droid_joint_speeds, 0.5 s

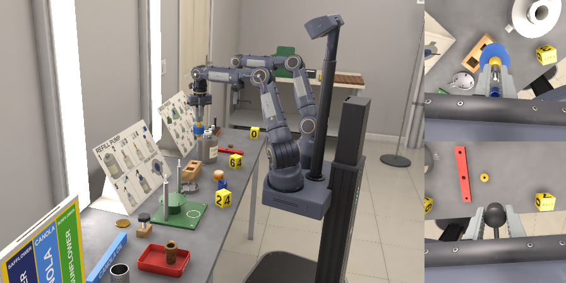R joints 9 29 12 64 -26 88 -12, 537 -311 1048, 0 0 -100, 26 -96 0, 31. L joints -51 52 -64 62 25 88 142, 542 83 1046, 0 0 -100, -60 -80 0, 12. Torso joints 465. Base. Camera -444 1761 1667, 45 -82 -35, -87 -49 3

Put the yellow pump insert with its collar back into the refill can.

[0.00, 0.00, 0.00, 0.00, 0.00, 0.00, 0.00, 1.00, 0.03, 0.31, 0.16, -0.60, 0.14, 0.25, 0.44, 1.00, 0.000, 0.000, 0.000, 0.000]
